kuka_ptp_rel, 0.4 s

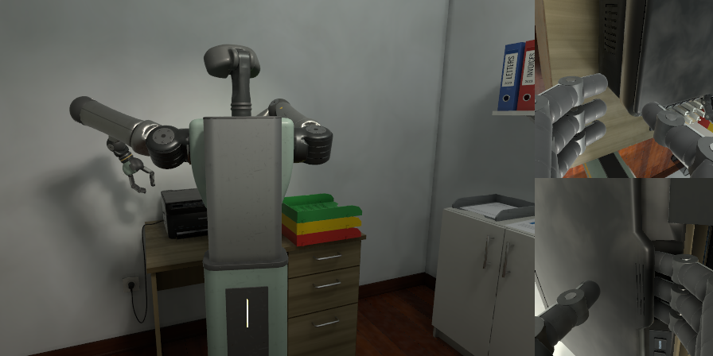R joints 112 -7 -122 96 -51 -22 -3, 592 126 183, 62 18 -76, -73 -22 -65, 40, tips 0 -30 145, 23 28 146, 0 28 146, -23 28 146. L joints -44 120 26 83 -48 48 -135, 565 434 246, 13 -48 -87, 24 -83 50, 29, tips 0 25 145, 23 -22 147, 0 -22 147, -23 -22 147. Torso joints 710. Base. Camera -1014 24 582, 98 -9 -19, -9 -100 -1

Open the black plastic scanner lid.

R: PTP_REL {A1 4.10, A2 1.43, A3 2.94, A4 1.36, A5 -2.26, A6 1.26, A7 0.10}
R: GRIP(40.3)
L: PTP_REL {A1 0.37, A2 -0.25, A3 -0.08, A4 0.38, A5 -0.18, A6 -0.24, A7 -0.04}
L: GRIP(29.8)
